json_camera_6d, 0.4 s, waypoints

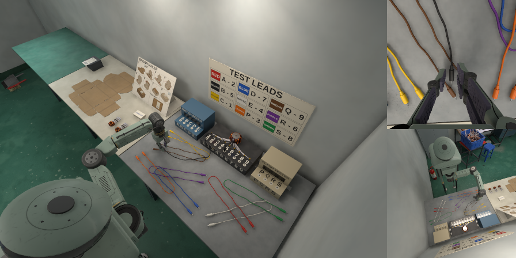R -191 110 1326, 5 64 77, -74 54 -40, 22. Base. Camera 1122, -4 -64 -77
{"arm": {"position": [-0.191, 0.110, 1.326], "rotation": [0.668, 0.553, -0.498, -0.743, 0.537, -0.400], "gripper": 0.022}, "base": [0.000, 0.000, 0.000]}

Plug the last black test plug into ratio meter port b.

{"arm": {"position": [-0.188, 0.125, 1.341], "rotation": [0.665, 0.555, -0.500, -0.746, 0.535, -0.397], "gripper": 0.017}, "base": [0.000, 0.000, 0.000]}
